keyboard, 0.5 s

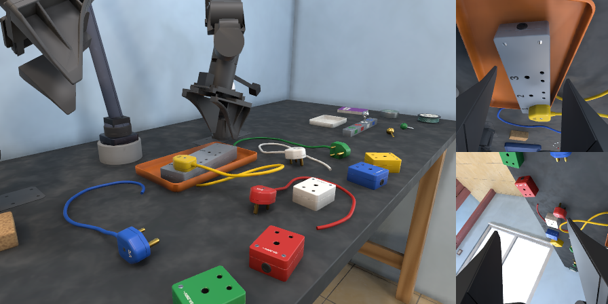R -178 45 349, 67 74 -9, -49 53 69, 75. L -9 184 695, -22 95 -20, 66 -1 -76, 75. Camera 259, 0 32 95, 100 0 0

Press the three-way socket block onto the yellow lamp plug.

R> x1 L> d38 r50 s5 j1
